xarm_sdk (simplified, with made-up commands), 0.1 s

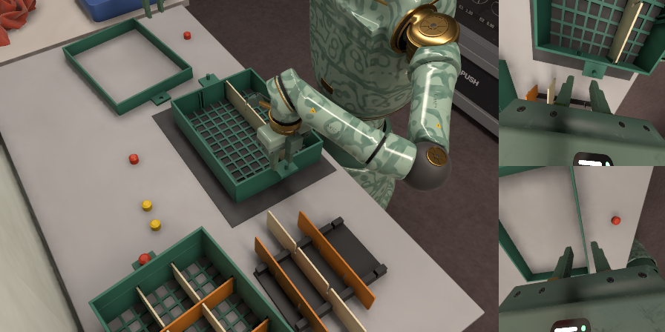R 512 -424 149, 0 -1 -100, -96 -27 1, 34. L 462 244 131, 0 0 -100, -100 -8 0, 30. Base. Camera 833 782 935, -29 -55 -79, -88 47 0
right.set_servo_cartesian([511.5, -423.7, 148.8, 179.7, -0.5, -74.5])
right.set_gripper_position(265)
left.set_servo_cartesian([462.1, 244.2, 131.3, -179.8, -0.3, -85.4])
left.set_gripper_position(235)
base.move(0.0, 0.0, 0.0)

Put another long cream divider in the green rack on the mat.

right.set_servo_cartesian([511.5, -423.8, 148.8, 179.6, -0.5, -74.5])
left.set_servo_cartesian([474.1, 293.4, 127.9, -179.7, 0.0, -85.3])
base.move(0.0, -0.1, 0.0)
